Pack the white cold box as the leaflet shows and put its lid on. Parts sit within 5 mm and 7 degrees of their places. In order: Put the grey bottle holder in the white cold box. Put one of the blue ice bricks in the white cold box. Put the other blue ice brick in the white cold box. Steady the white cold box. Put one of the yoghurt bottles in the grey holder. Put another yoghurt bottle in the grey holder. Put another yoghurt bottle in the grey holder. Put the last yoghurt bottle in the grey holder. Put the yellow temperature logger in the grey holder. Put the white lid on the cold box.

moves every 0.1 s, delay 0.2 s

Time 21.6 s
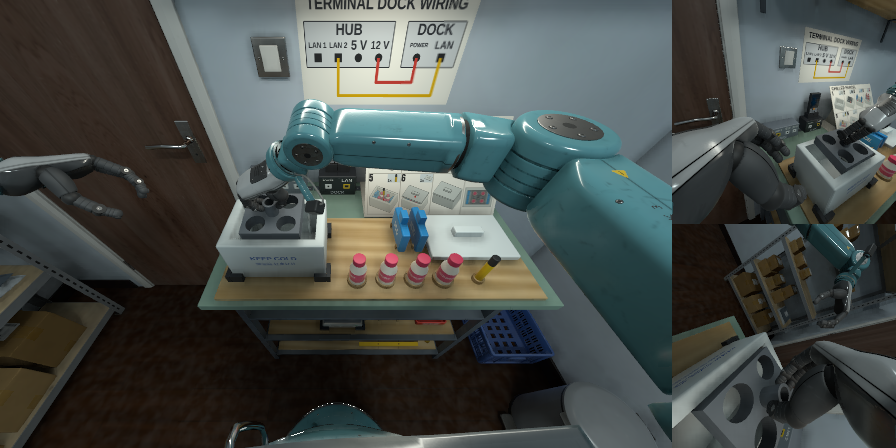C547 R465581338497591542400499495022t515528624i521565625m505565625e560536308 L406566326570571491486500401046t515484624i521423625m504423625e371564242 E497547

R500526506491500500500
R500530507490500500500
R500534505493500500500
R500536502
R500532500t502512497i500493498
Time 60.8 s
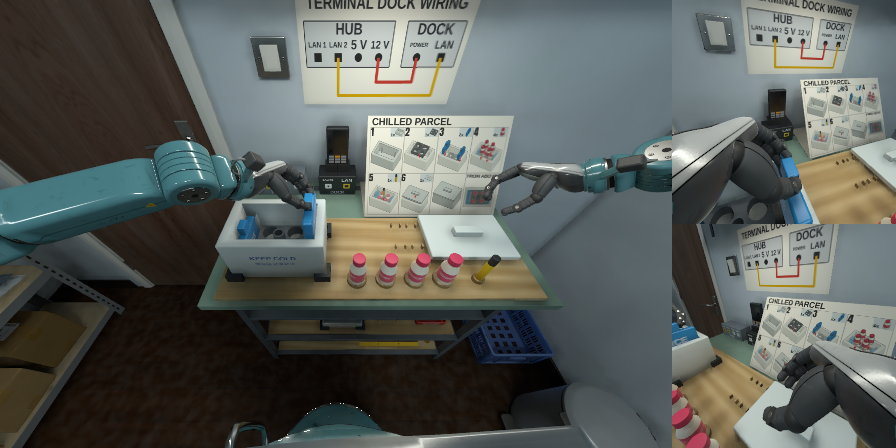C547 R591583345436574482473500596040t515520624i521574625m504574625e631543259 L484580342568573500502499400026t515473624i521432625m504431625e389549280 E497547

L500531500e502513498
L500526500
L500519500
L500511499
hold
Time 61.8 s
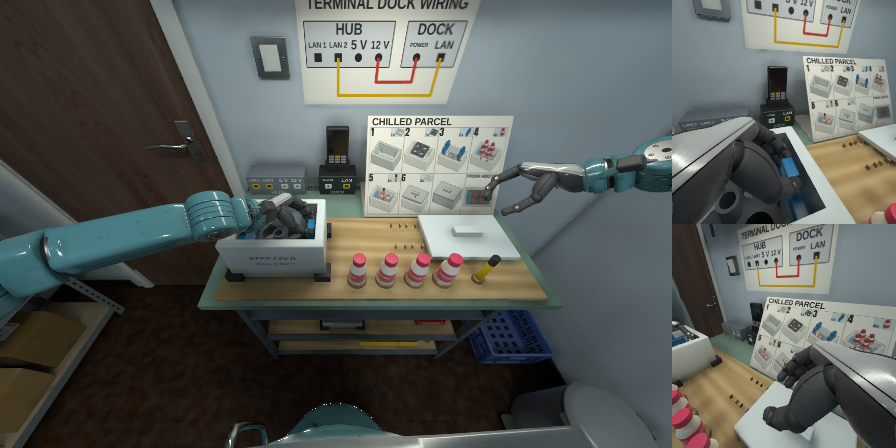C547 R591583345436574482473500596040t515520624i521574625m504574625e631543259 L484599342568573501502499400026t515473624i521432625m504431625e390559278 E497547

R468481490507492491500 L499499500t500501500i500498500m500498500
R461486488509490488500 L495492499t500501500m500498500
R458491487510490488500 L488483498500501500500t500502500i500498500m500497500
R457496486510490488500 L476475496500502500500t500504500i500497500m500497500
R457499485509489488500e497494509 L464473494500502500500t500505500i500498500m500498500
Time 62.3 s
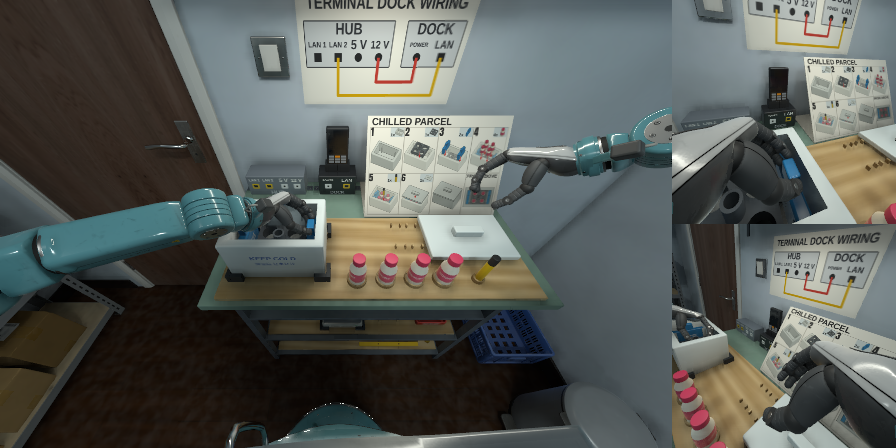C547 R577574340451586485461494592041t515519624i521575625m504574625e632540257 L483597341568573500502499400031t515475624i521429625m504428625e389558278 E497547

R457501485509489488500 L457473492500503499500
R457503486510490488500 L453475492500503499500i500499500
R457506486510490488500 L452476492500503499500
R457507486509489488500 L451478492500503499500
R458509486509489488500 L451479492500503499500
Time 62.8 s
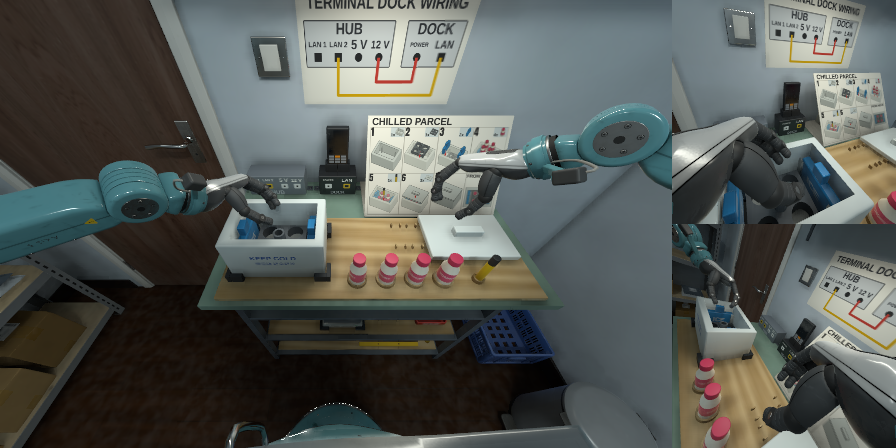C547 R555574333474596494442489581041t515519624i521575625m504574625e630538262 L462583337569573498497499400039t515480624i521426625m504426625e377546265 E497547

R458510485509490488500 L451480491500503499500
R459511485510490488500 L450482491500504499500
R460513486510490488500e474498534 L449483491
R460517486509490488500e471498535 L449484491500503500500
R463517487509490488500 L452485491500503500500
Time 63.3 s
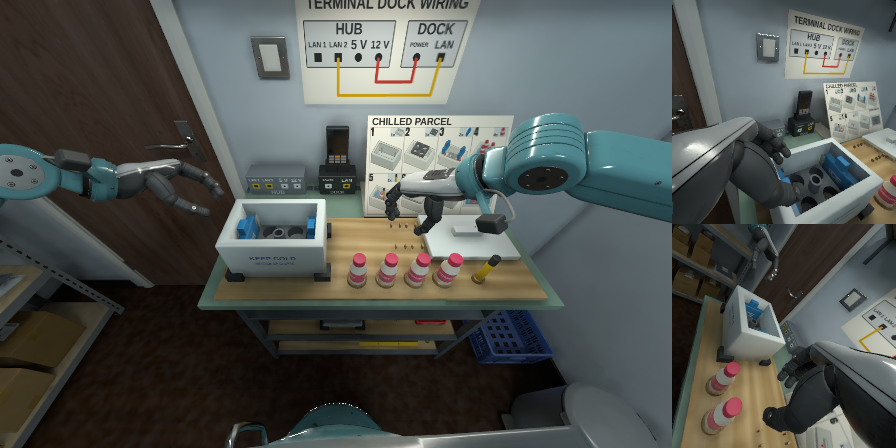C547 R533580325496600509425492566041t515519624i521575625m504574625e622538277 L435572333570571495492500400039t515480624i521426625m504426625e368542247 E497547

R474514491507492491500 L466490494500503499500
R486509495504496495500 L480496497
R492507497502497498500 L488498498
R493507497502497498500 L489498498
R492507497502498497500 L488498498500501500500
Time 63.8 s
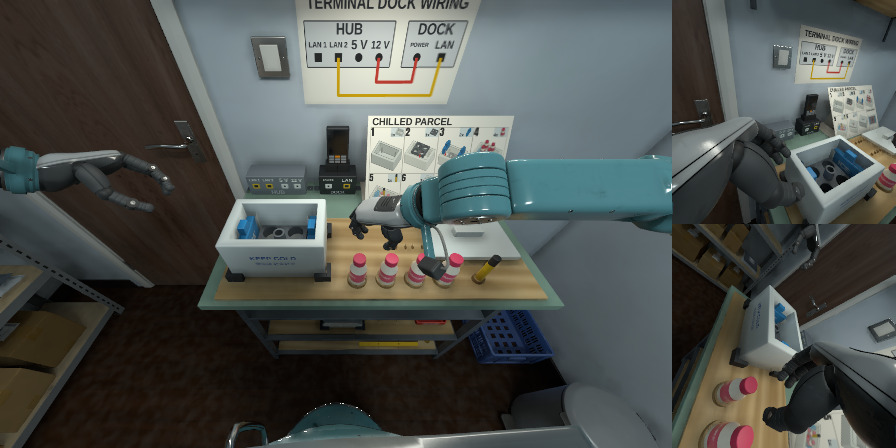C547 R519587321510597521416497555041t515519624i521575625m504574625e608539291 L416566329570571492488500401039t515480624i521426625m504426625e366540239 E497547

R492506497502498497500 L488498498
R492507497502498497500 L488498499500501500500e501506499
R494509497502498498500 L489500498e501511500
R494511498501498498500 L488503498e502522501
R495512498 L488503498e503525502
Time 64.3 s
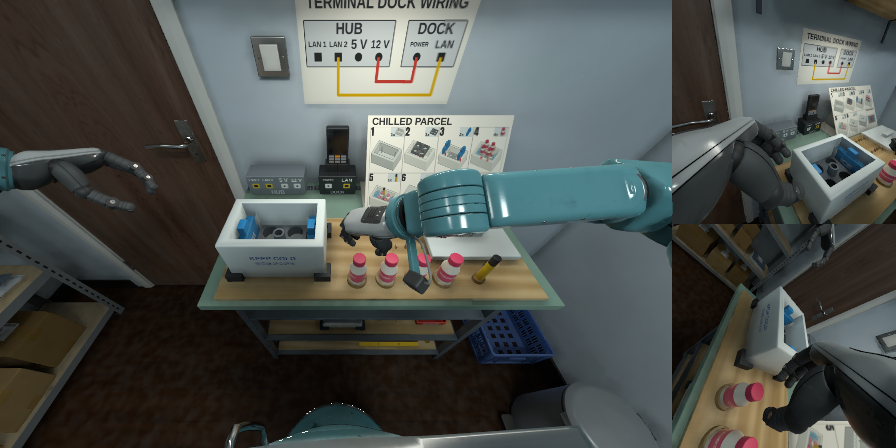C547 R515590319514596525414499551041t515519624i521575625m504574625e603540295 L410565328570571491487501401039t515480624i521426625m504426625e366540237 E497547

R496510499501499499500 L488505498e503523501
Le502514501
R500502500 L498501500
hold
hold
